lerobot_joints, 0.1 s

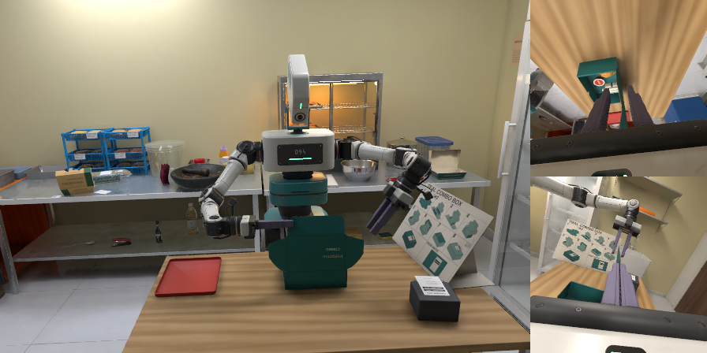R joints 53 32 -41 58 140 -77 82, 579 -91 256, 2 100 1, 98 -3 21, 1. L joints 91 36 -81 55 117 -88 -72, 595 194 231, -2 -55 -84, 100 -3 0, 33. Torso joints 393. Base. Camera 1769 -197 768, -96 2 -27, 3 100 -3
{"right_j1.pos": 53.2, "right_j2.pos": 31.9, "right_j3.pos": -41.3, "right_j4.pos": 58.3, "right_j5.pos": 139.8, "right_j6.pos": -77.1, "right_j7.pos": 81.9, "right_grip.pos": 1, "left_j1.pos": 91.1, "left_j2.pos": 36.3, "left_j3.pos": -81.1, "left_j4.pos": 54.7, "left_j5.pos": 117.1, "left_j6.pos": -88.2, "left_j7.pos": -71.7, "left_grip.pos": 26, "t1.pos": 392.6, "forward.pos": 0.0, "left.pos": 0.0, "turn_left.pos": 0.0}

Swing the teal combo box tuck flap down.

{"right_j1.pos": 48.0, "right_j2.pos": 32.7, "right_j3.pos": -36.5, "right_j4.pos": 64.0, "right_j5.pos": 136.3, "right_j6.pos": -76.4, "right_j7.pos": 58.4, "right_grip.pos": 0, "left_j1.pos": 91.2, "left_j2.pos": 36.2, "left_j3.pos": -81.1, "left_j4.pos": 54.4, "left_j5.pos": 117.1, "left_j6.pos": -88.3, "left_j7.pos": -71.8, "left_grip.pos": 26, "t1.pos": 391.6, "forward.pos": 0.1, "left.pos": 0.1, "turn_left.pos": 0.0}
